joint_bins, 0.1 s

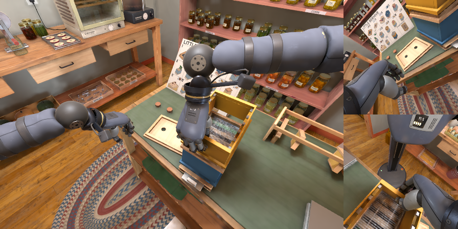R joints 112 34 -109 112 128 -84 -69, 372 -132 1045, 10 -37 -93, -78 55 -30, 6, tips 15 37 124, 19 58 125, 4 58 125, -13 55 121, -28 56 110. L joints 69 53 -79 115 64 -55 20, 501 128 934, 0 0 -100, -71 71 0, 24, tips 15 -27 124, 21 -66 125, 4 -66 125, -12 -67 122, -28 -68 109. Torso joints 709. Base. Camera 131 -9 1421, 69 -8 -72, -11 -99 0

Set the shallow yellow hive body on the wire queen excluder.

128 131 129 130 128 130 127 0 128 128 128 128 128 128 128 128 128 128 128 128 128 128 128 128 128 128 128 128 128 128 62 128 128 128 128 128 128 128 128 128 128 128 128 128 128 128 128 128 128 128
